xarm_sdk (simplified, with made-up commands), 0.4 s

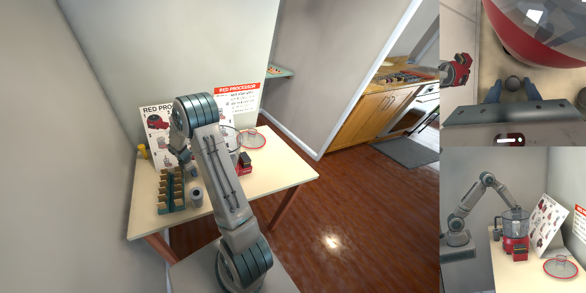R 540 -16 23, 1 -24 -97, -100 -1 0, 48. Base. Camera -2 110 684, 66 -36 -66, -48 -88 0
arm.set_servo_cartesian([539.8, -15.7, 23.2, -179.8, -14.1, -89.4])
arm.set_gripper_position(371)
base.move(0.0, 0.0, 0.0)

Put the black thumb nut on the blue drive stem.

arm.set_servo_cartesian([539.7, -16.2, 19.2, -179.8, -14.1, -89.4])
arm.set_gripper_position(62)
